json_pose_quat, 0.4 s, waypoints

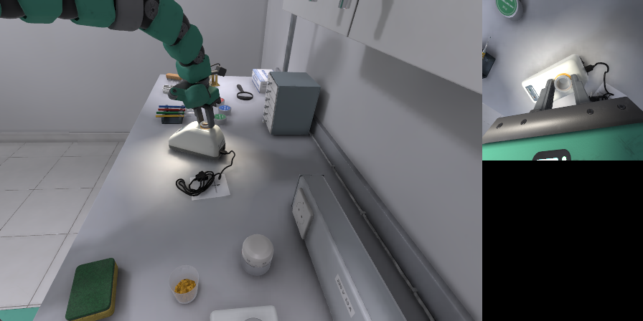R 665 384 118, 14 18 -97, 77 -64 0, 33. Camera 683 -284 472, 12 79 -60, 99 -10 6
{"arm": {"position": [0.665, 0.384, 0.118], "rotation": [0.052, -0.899, -0.422, -0.105], "gripper": 0.033}}

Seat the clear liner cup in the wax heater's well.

{"arm": {"position": [0.664, 0.384, 0.118], "rotation": [0.048, -0.899, -0.423, -0.103], "gripper": 0.046}}
